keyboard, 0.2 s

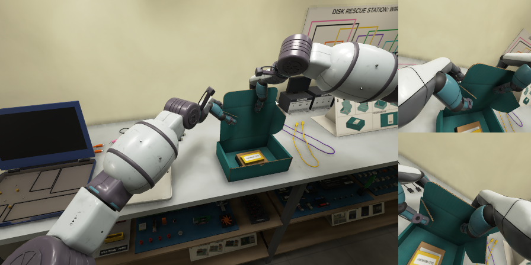R 215 366 675, -1 100 2, -21 -2 98, 0, tips 19 47 152, 26 63 153, 7 64 153. L 107 396 653, 80 57 18, 22 0 -97, 46, tips 22 -24 154, 30 -91 154, 6 -91 154. Base. Camera 586, -1 58 81, 100 2 0

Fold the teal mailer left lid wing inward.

L> a1 r1 s1 x5 thumb -2 2 -1 index 0 2 0 middle 0 2 0
